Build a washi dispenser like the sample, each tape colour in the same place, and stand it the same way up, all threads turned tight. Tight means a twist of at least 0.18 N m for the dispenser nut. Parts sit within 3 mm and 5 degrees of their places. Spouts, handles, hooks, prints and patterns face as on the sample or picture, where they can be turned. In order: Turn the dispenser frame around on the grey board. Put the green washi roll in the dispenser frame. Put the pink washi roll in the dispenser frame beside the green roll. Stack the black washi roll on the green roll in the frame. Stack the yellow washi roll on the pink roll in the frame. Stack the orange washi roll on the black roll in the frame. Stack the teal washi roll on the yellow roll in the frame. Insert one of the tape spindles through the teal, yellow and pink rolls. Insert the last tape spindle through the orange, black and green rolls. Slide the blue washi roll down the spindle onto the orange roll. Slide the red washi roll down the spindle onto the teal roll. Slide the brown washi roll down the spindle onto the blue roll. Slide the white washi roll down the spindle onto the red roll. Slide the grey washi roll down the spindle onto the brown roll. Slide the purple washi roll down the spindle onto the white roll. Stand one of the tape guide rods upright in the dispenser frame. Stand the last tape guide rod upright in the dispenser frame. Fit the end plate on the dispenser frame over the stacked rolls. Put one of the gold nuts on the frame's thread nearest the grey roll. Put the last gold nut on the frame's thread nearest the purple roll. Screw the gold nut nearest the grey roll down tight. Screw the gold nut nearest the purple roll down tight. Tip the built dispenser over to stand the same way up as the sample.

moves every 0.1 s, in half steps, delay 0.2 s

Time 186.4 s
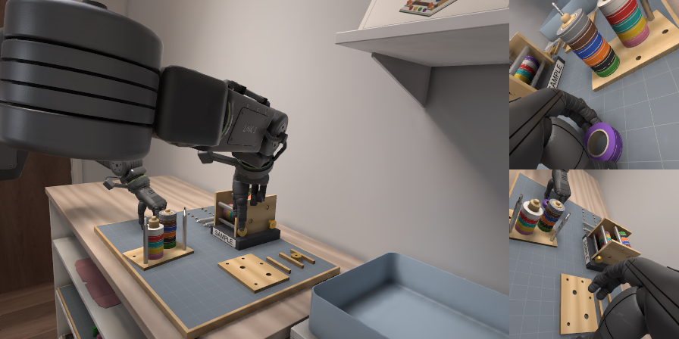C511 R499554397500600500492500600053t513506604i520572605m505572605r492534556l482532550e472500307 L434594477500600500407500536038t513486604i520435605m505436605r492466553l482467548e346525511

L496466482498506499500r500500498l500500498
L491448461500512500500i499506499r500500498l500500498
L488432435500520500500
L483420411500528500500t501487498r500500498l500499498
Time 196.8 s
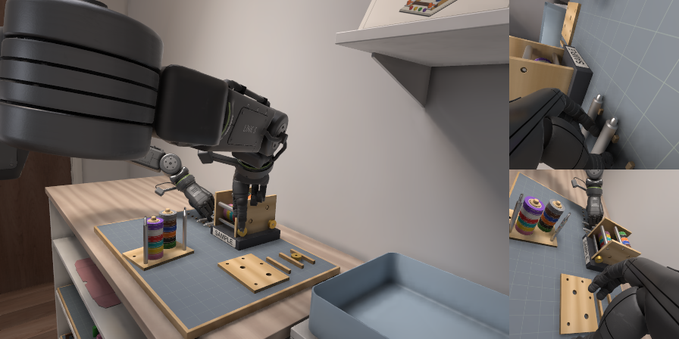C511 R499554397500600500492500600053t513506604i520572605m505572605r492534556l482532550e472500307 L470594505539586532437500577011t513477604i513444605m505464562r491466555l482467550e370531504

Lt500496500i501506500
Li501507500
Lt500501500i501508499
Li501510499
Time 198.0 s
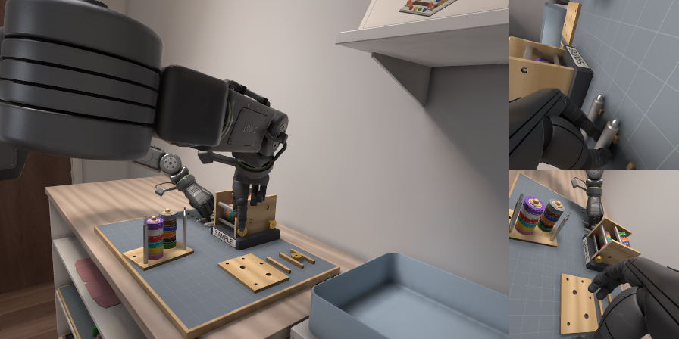C511 R499554397500600500492500600053t513506604i520572605m505572605r492534556l482532550e472500307 L470594505539586532437500577003t513473605i513452606m505463560r491466553l482467548e370531504

Lm500500497r500500498l500500498
L496500502
L496494502
L494486501498500499500r500499499l500499499
L494474498
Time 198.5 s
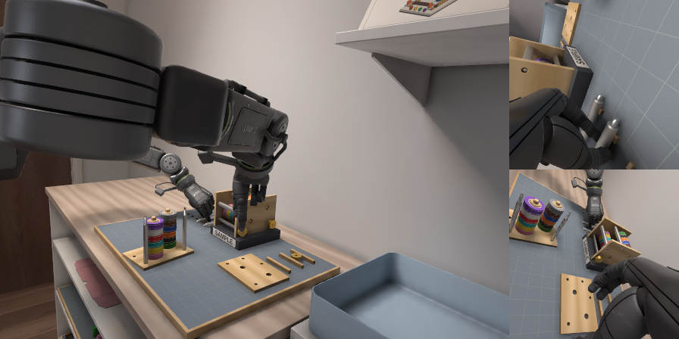C511 R499554397500600500492500600053t513506604i520572605m505572605r492534556l482532550e472500307 L470594505539586532437500577002t513472605i513452606m505463556r492466550l482467545e370531504

L486454495491494499500
L475434487483488500500t500494498i501508498
L461418482474480501500m500500501
L453412476466474503500r500500501l501500501e440456531
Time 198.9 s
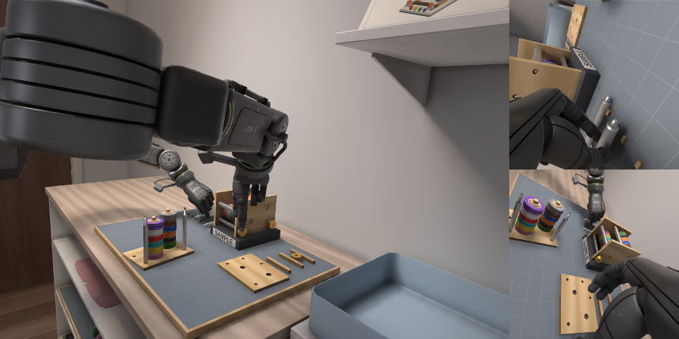C511 R499554397500600500492500600053t513506604i520572605m505572605r492534556l482532550e472500307 L468588505538587530435503576003t513473605i513452606m505463555r492465549l482466545e367529506

L447420474462472502500e436460527
L444442472457470501500
L442464470457470501500t500492498i501508497
L442482470457468501500t501491498i502509497
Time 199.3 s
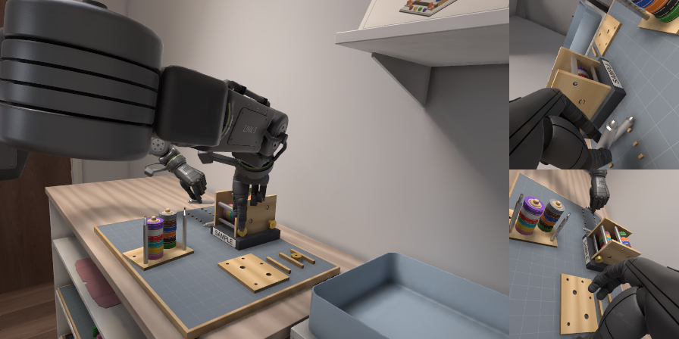C511 R499554397500600500492500600053t513506604i520572605m505572605r492534556l482532550e472500307 L460576501534592518424515564003t513474605i513453606m505463556r492465550l482466546e357522511

L441492469457468501500t501490497r500500499l500500499
L441496469457468501500m500500499
L441498472457470501500i501509497
L441500472457470501500
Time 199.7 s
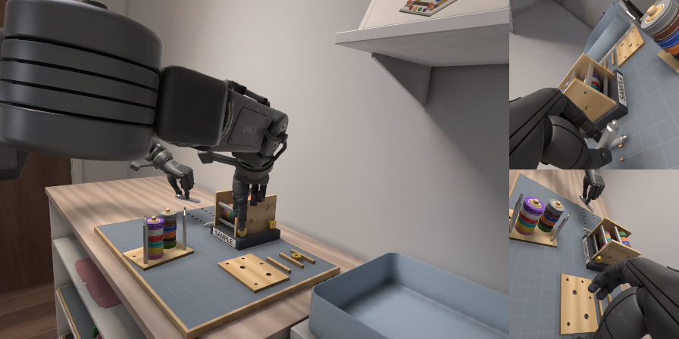C511 R499554397500600500492500600053t513506604i520572605m505572605r492534556l482532550e472500307 L451574495532595502415528544003t513473605i514453606m505463556r492465550l482466545e346522512

L442500470457470501500
L445500467457470501500
L451500465457470501500t501492498i501508498
L459500461458468499500t501491498i501509497
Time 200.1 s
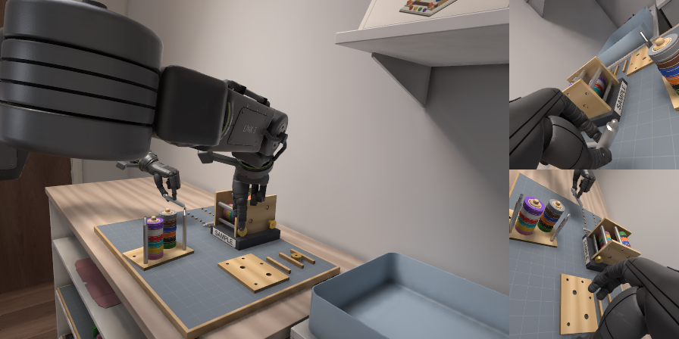C511 R499554397500600500492500600053t513506604i520572605m505572605r492534556l482532550e472500307 L442574491532594485409535522003t513473605i514453606m505463555r492465549l482466545e336522511

L468500455457468501500
L476500451457468501500
L484500447457470501500t501490497
L492500443457470501500
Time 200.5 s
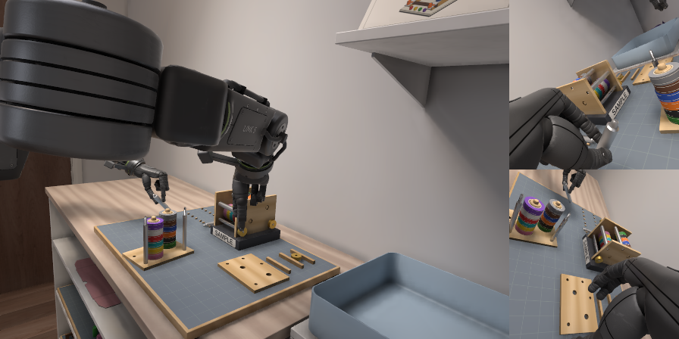C511 R499554397500600500492500600053t513506604i520572605m505572605r492534556l482532550e472500307 L437574484535589470407536497003t513474605i513453606m505463555r492465549l482466545e329525509

L497500439458468499500
L500502438458468499500t500491498i501508498
L503502438458468499500i502509497
L502502440457468501500t501492498i502509497
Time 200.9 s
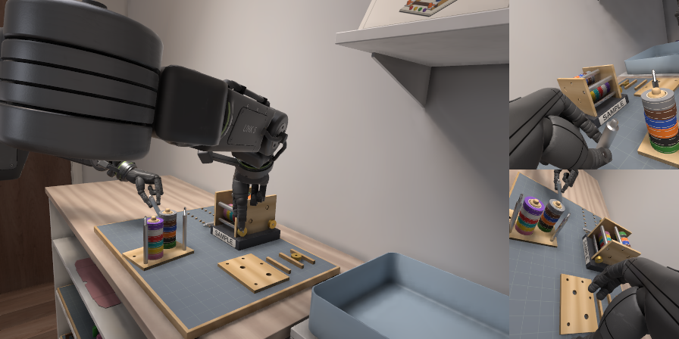C511 R499554397500600500492500600053t513506604i520572605m505572605r492534556l482532550e473500307 L437574474541580457409532474003t513473605i513452606m505463555r492465549l482466545e325536502

L502502440457468501500t501493498i501507498m500500501
L503500438457468501500r500500501l500500501
L503502438458468499500
L501502437458468499500i501508497
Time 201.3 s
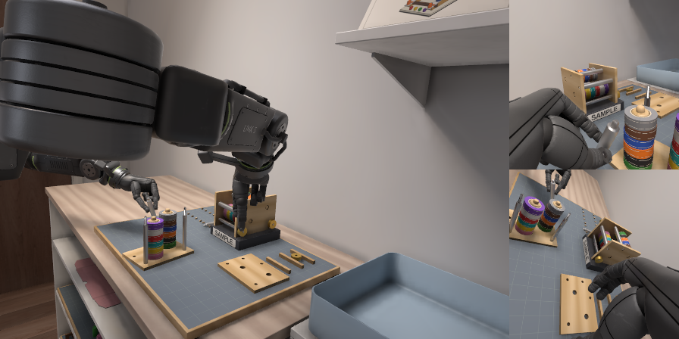C511 R499554397500600500492500600053t513506604i520572605m505572605r492534556l482532550e473500307 L437574464549569447415523452003t513473605i513452607m505463556r492465550l482466545e323549492

L500502438460468501500
L502502440460468501500
L502502447464472501500
L501502458472478502500
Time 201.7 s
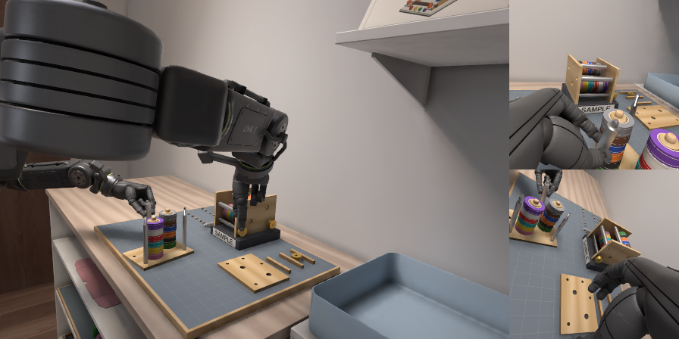C511 R499554397500600500492500600053t513506604i520572605m505572605r492534556l482532550e473500307 L438574454558557442425510435003t513473605i513453606m505463556r492465550l482466546e321562476

L499500474482486501500
hold
hold
hold
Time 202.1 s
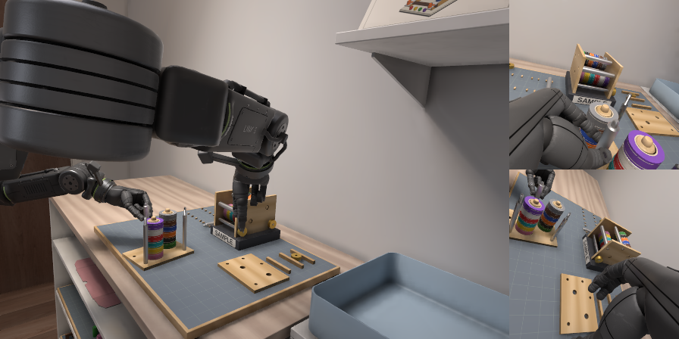C511 R499554397500600500492500600053t513506604i520572605m505572605r492534556l482532550e473500307 L439574448563550441432500427003t513473605i513453606m505463556r492465550l482466546e321567465

hold
L498502499
L498504499
L499510502499500504500
L499514502498500506500
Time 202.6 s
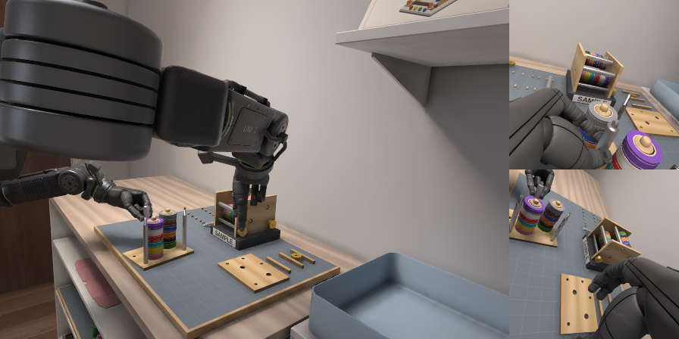C511 R499554397500600500492500600053t513506604i520572605m505572605r492534556l482532550e473500307 L439575448564550441432500427003t513473605i513453606m505463556r492465550l482466546e321567465

L498514503500500507500
L499510502
L499506502
hold
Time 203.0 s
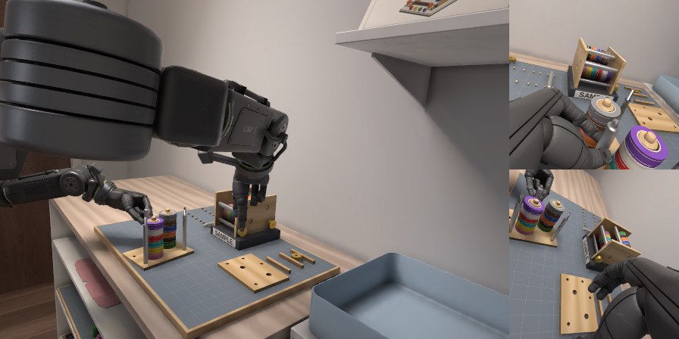C511 R499554397500600500492500600053t513506604i520572605m505572605r492534556l482532550e473500307 L439577448562552441432497427003t513473605i513453606m505463556r492465550l482466546e322567465

hold
hold
L497502500
L496506502
L496510502
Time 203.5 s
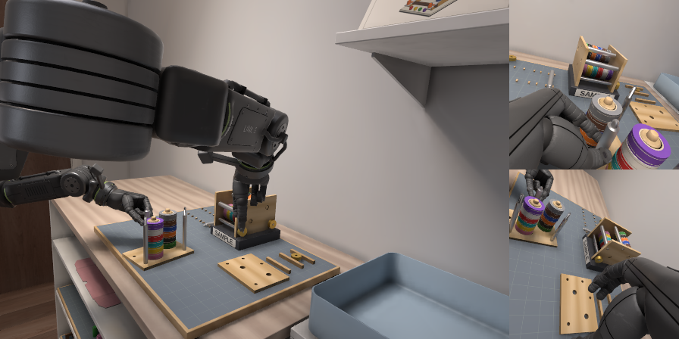C511 R499554397500600500492500600053t513506604i520572605m505572605r492534556l482532550e473500307 L439577448562552441432497427003t513473605i513453606m505463556r492465550l482466546e322567465

L496510502
L497510500
hold
L498504499
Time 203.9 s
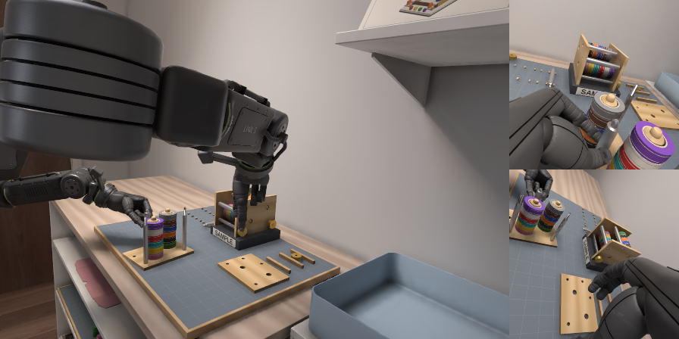C511 R499554397500600500492500600053t513506604i520572605m505572605r492534556l482532550e473500307 L439579449562552441432497427003t513473605i513453606m505463556r492465550l482466546e322567465

hold
hold
Lt500495499i501505499m500500501
L497500500t500498500i500502500m500500501
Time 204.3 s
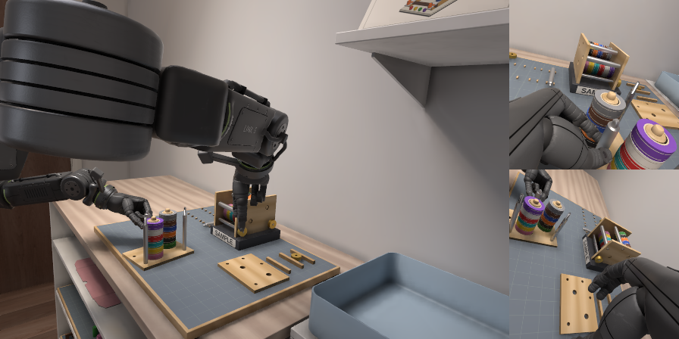C511 R499554397500600500492500600053t513506604i520572605m505572605r492534556l482532550e473500307 L439580449562552441432497427003t513474605i513452606m505463557r492465550l482466546e322567465

Lt500501500i500499500m500500499
Lt500501500m500500499
Lt500502499i500498499
Lt500502500i500497500
Lt500505500i499493500m500500501r500500501l500500501
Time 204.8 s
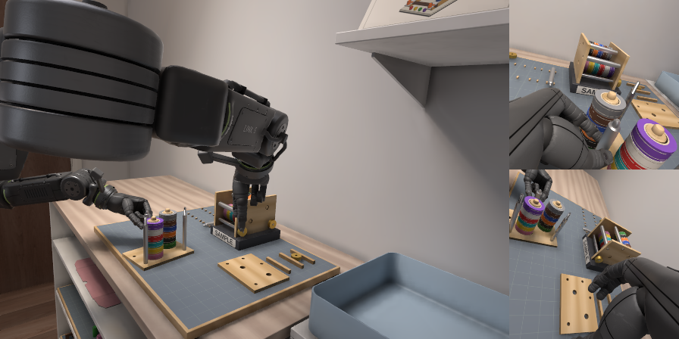C511 R499554397500600500492500600053t513506604i520572605m505572605r492534556l482532550e473500307 L439580449562552441432497427006t513475605i513451606m505463556r492465550l482466546e322567465

Lt500507500i499490500m500501503r500500502l500501502
Lt500504499m500500504l501501502
Lt500501499i500496499m500500504r500500502l501501502
Lt500499500m500500502l501501502
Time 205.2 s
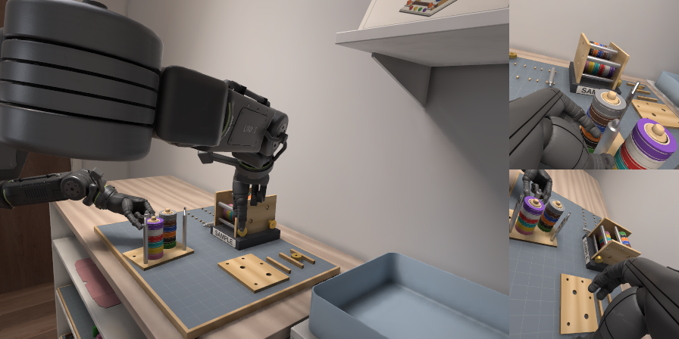C511 R499554397500600500492500600053t513506604i520572605m505572605r492534556l482532550e473500307 L439580449562552441432497427016t513481605i513442606m505464559r492465552l482467547e322567465

Lm500500502r500500502
hold
Ll500500501
Lr500501501
L493498503
L491496506
L482492514e485486521
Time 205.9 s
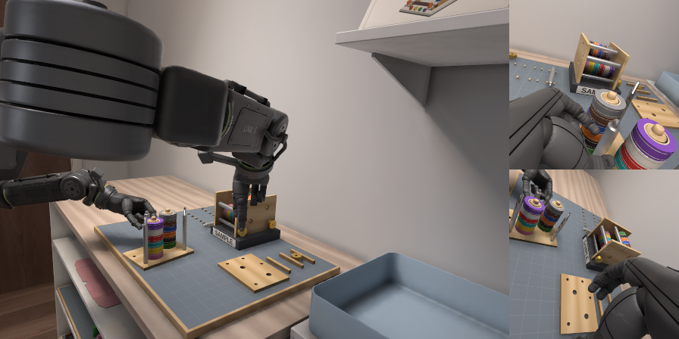C511 R499554397500600500492500600053t513506604i520572605m505572605r492534556l482532550e473500307 L439580449562552441432497427015t513480605i513441605m505464562r492466555l482468550e322567465

L476486520
L472480524
L474478523
L480482518
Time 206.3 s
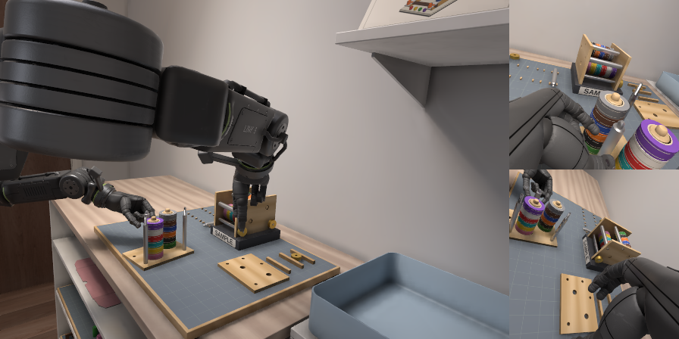C511 R499554397500600500492500600053t513506604i520572605m505572605r492534556l482532550e473500307 L437578451562552441432497427015t513480605i513441605m505464562r492466555l482468550e319565468

L485486511
hold
hold
hold
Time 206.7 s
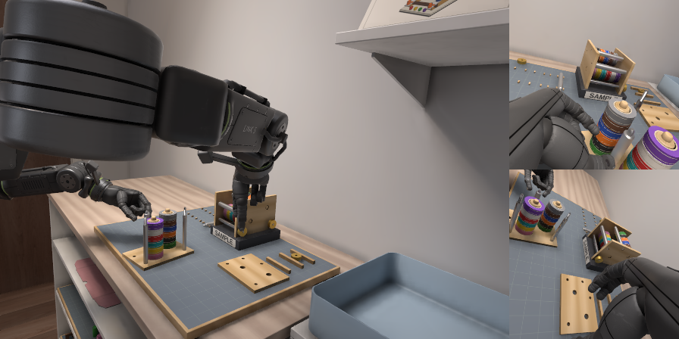C511 R499554397500600500492500600053t513506604i520572605m505572605r492534556l482532550e473500307 L434576454562552441432497427015t513480605i513441605m505464562r492466555l482468550e316562471

hold
R497494500 L497494500
R497482500e502484501 L497482500e502484501
R497464500e502466501 L498464499e502466501
R497446500e500450500 L498446499e502450501
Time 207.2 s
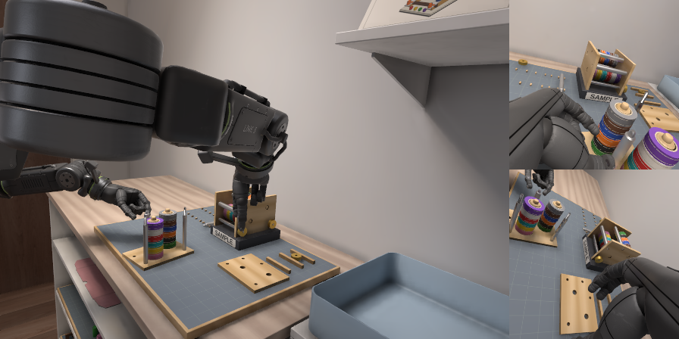C511 R499553397500600500492500600053t513506604i520572605m505572605r492534556l482532550e473500307 L433575454562552441432497427015t513480605i513441605m505464562r492466555l482468550e316562471

R497432500e500442500 L498434499e502442504
R497432500e500442500 L497434500e502442504
R497436500e500444500 L497438500e500444503
R498444499e500446500 L497444500e500446500
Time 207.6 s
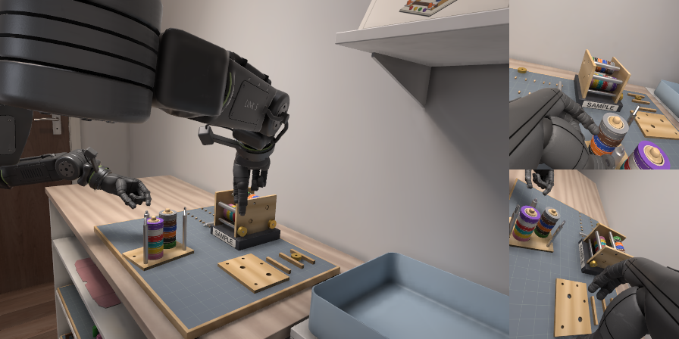C511 R499544397500600500492500600053t513506604i520572605m505572605r492534556l482532550e473492307 L434566454562552441432497427015t513480605i513441605m505464562r492466555l482468550e316554471

R498448499e500446500 L497448500e500446500
R498456499e502446501 L497456500e500446497
Re502460501 Le500460497
hold
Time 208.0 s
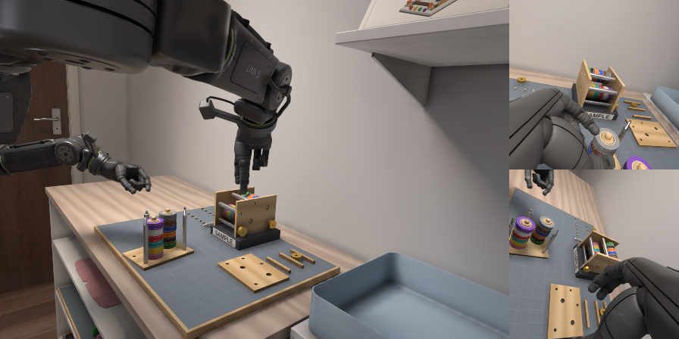C511 R499536397499600500492500600053t513506604i520572605m505572605r492534556l482532550e473483307 L434557454562552441432497427015t513480605i513441605m505464562r492466555l482468550e316545471

hold
hold
hold
hold
L500498503503502500500t500498500
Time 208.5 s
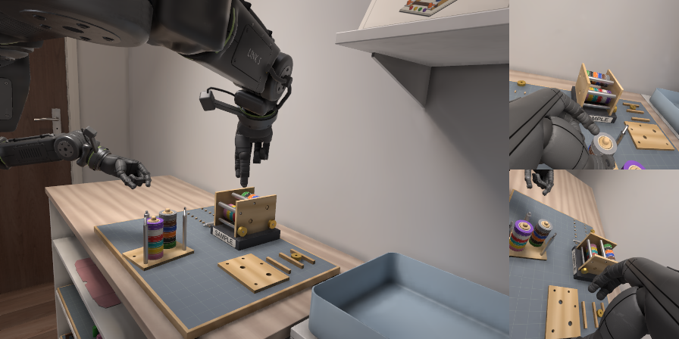C511 R499534397500600500492500600053t513506604i520572605m505572605r492534556l482532550e473480308 L434556454562552441432497427015t513480605i513441605m505464562r492466555l482468550e316542471

L507496507508506499500t500493499i500505499m500500499r500500499l500499499
L515496516518514499500t500498500i500501500m500500501r500500501l500499500
R497498500 L522496524527522500500t500497499i500502500m500500501r499500500
L528498530533528499500t500495499i500505500m500500498r500500498l500500499
L531496535538530498500t499500500i500499500m500499500r500500501l500501500
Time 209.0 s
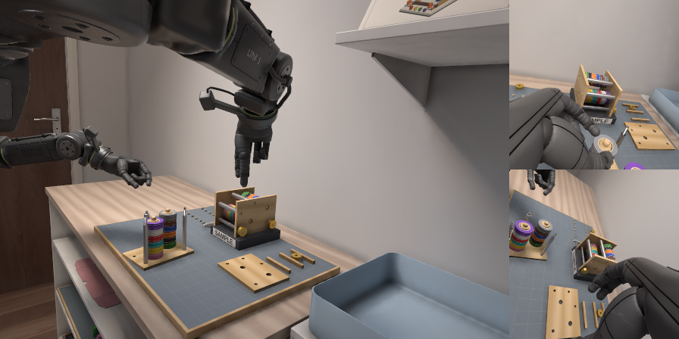C511 R499534397500600500492500600053t513506604i520572605m505572605r492534556l482532550e473480308 L435555455559555441429502430010t513476604i513443605m505464562r492466555l482467550e319541476

L533496536538530498500t500503501i500499501r500500501
L533494536541530498500t500504501m500500501
L533494533541532498500
L533494533541532498500
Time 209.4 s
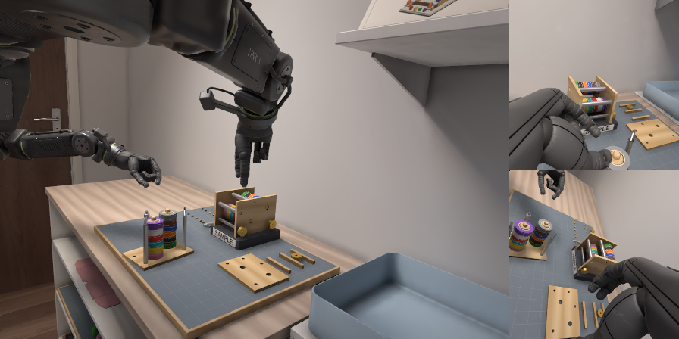C511 R499534397500600500492500600053t513506604i520572605m505572605r492534556l482532550e473480307 L440556460550566445419515444011t513476604i513443606m505463562r492466556l482468550e326535488

L534496535540532499500i500500499
L533496536540532499500
L533496536540530499500
L533496533540530497500
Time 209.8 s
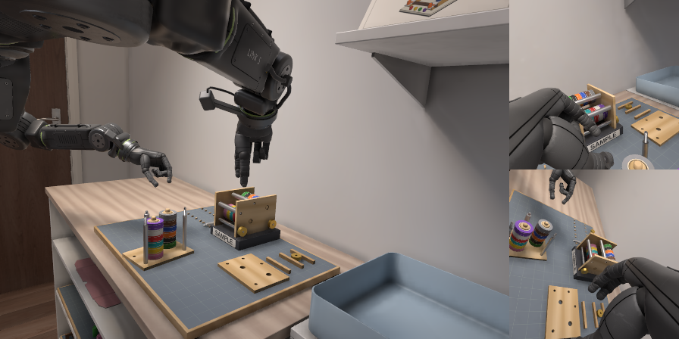C511 R499534397500600500492500600053t513506604i520572605m505572605r492534556l482532550e473480307 L446556466542577453411526463012t513478605i513443605m505464562r491466556l482468550e334528497

L533496533540532497500
L533496533541532498500
L533496533541532498500
L533496533540532499500
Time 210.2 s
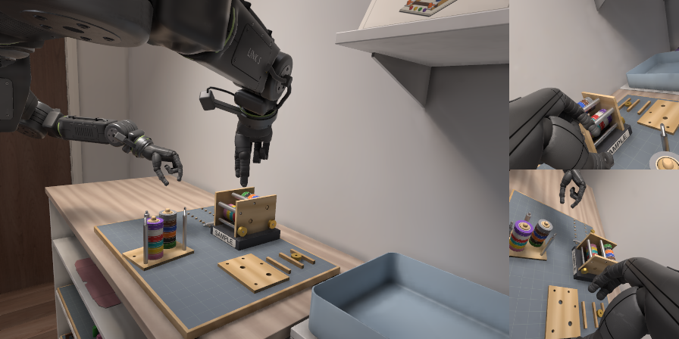C511 R499534397500600500492500600053t513506604i520572605m505572605r492534556l482532550e473480307 L451556472536586464407533486012t513478605i513443605m505464562r491466556l482468550e342520504

L532496531540532499500
L532496531541532498500
L532496531541530498500
L531496532541530498500
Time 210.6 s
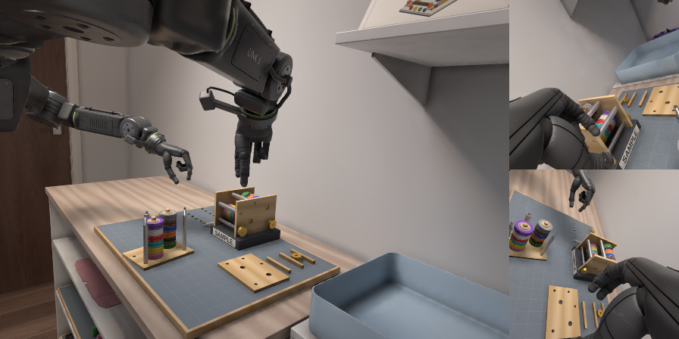C511 R499534397500600500492500600053t513506604i520572605m505572605r492534556l482532550e473480307 L457556477531592478407534510012t513478605i513443605m505464562r491466556l482468550e350512508

L531496532541532498500e550460509
L531500532541532498500e550464506
L531510532540532499500
L531524532540532499500
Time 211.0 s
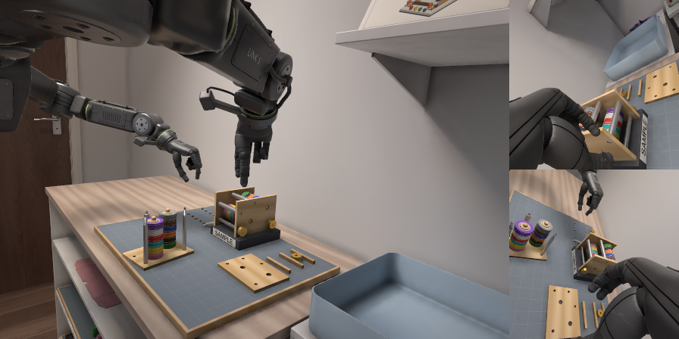C511 R499534397500600500492500600053t513506604i520572605m505572605r492534556l482532550e472480307 L462556483530595494411531533012t513478605i513443605m505464562r491466556l482468550e358506509

L532550531540532499500
L531574532540532497500
L529596531541532498500
L529606531541530498500
